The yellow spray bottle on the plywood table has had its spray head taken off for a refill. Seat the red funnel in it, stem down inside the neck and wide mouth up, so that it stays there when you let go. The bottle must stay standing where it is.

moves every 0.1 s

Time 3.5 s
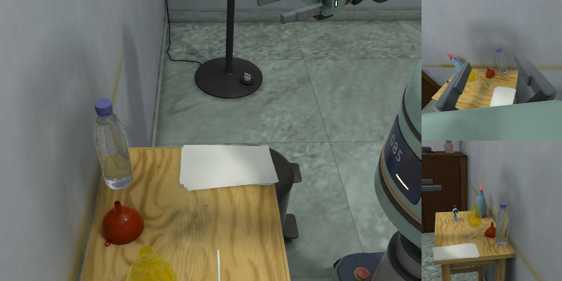C544 R523601441408507462462509592080e585503460

hold
Re508501504
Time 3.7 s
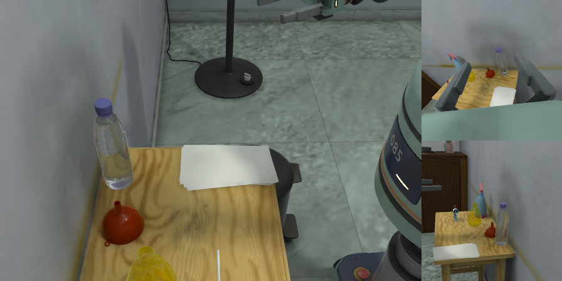C544 R523601441408507462462509592080e585503460

Re520502509
Re532503514
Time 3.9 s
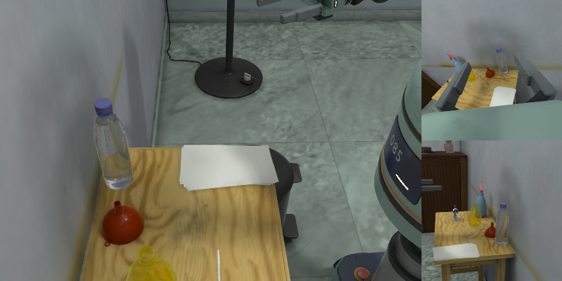C544 R523601441408507462462509592080e587503461

Re539505516
Re542507517
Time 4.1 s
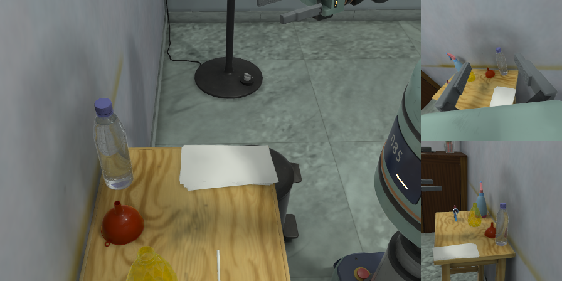C544 R523601441408507462462509592080e592503463

Re543509516
Re543511516
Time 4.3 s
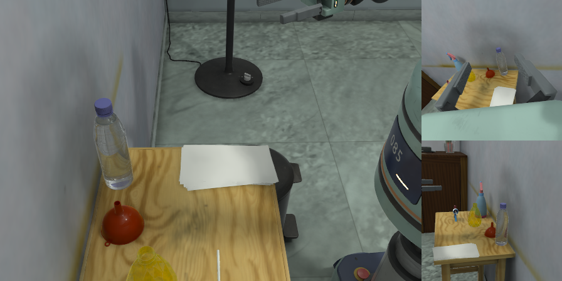C544 R523601441408507462462509592080e599505466

Re544513515
Re544515515
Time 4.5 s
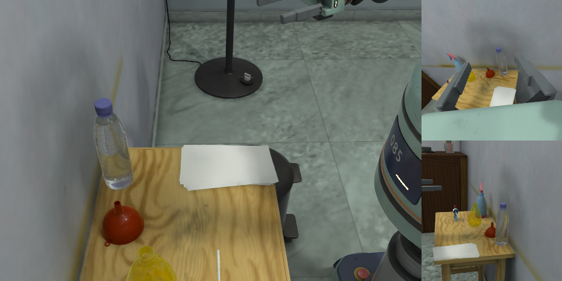C544 R523601441408507462462509592080e606507468

Re545517514
R501499500e545519513
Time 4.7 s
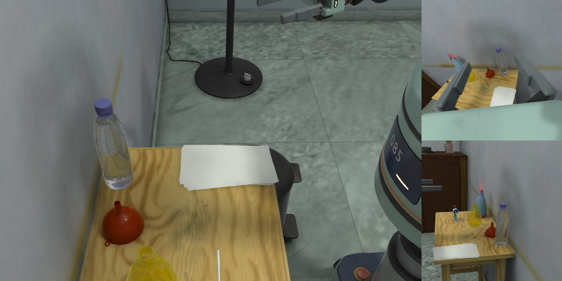C544 R523601441408507462462509592080e613509470

Re546522513
Re546525512
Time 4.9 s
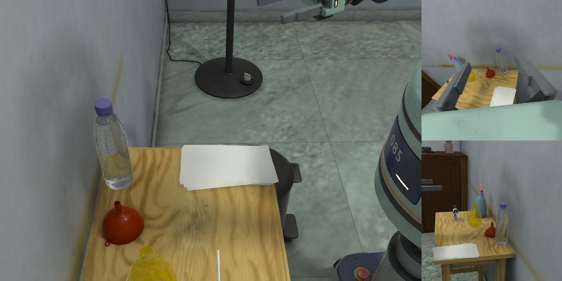C544 R523601441408507462462509592080e620512472

Re546528511
Re545531509
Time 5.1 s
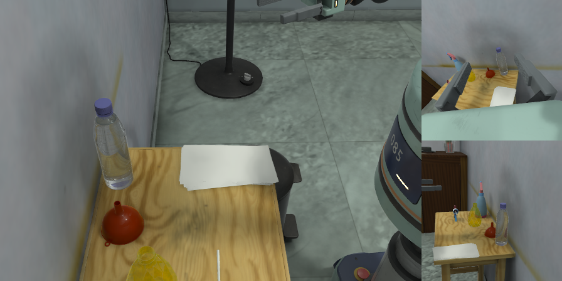C544 R523601441408507462462509592080e628517474

Re544533508
Re543535507
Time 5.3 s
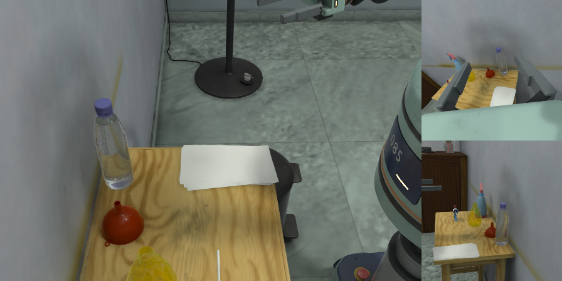C544 R523601441408507462462509592080e635522475

Re542537506
Re540540504
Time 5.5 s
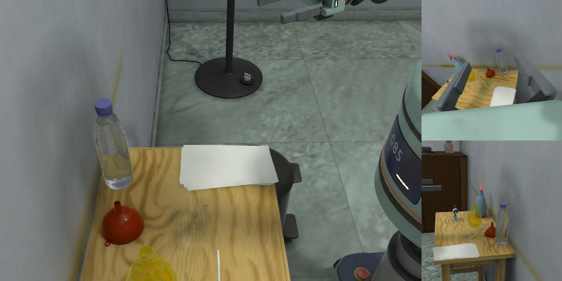C544 R523601441408507462462509592080e642527476

Re538541502
Re536541501
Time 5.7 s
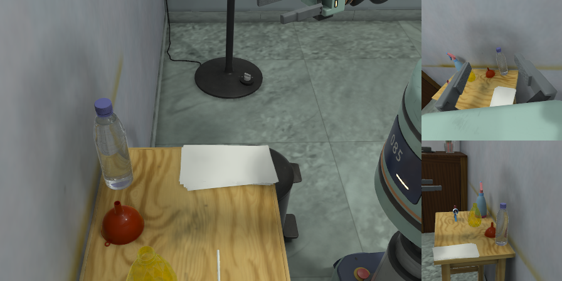C544 R523601441408507462462509592080e648534477

Re533542499
Re530542498
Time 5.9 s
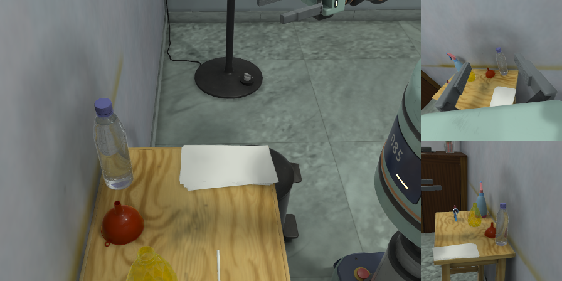C544 R523601441408507461462509592080e653541477

Re526541497
Re523537497
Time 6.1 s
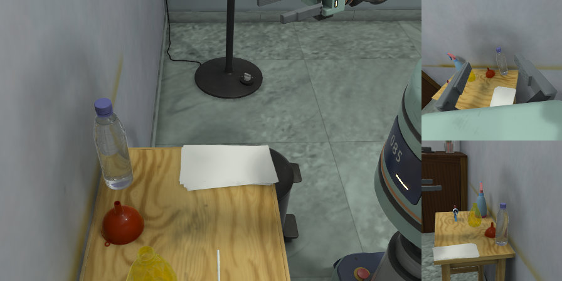C544 R523601441408507462462509592080e658547476

Re520535496
Re517533496
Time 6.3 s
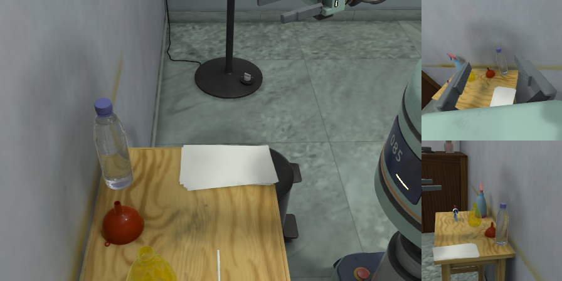C544 R523601441408507462462509592080e661553476

Re514529496
Re513526496
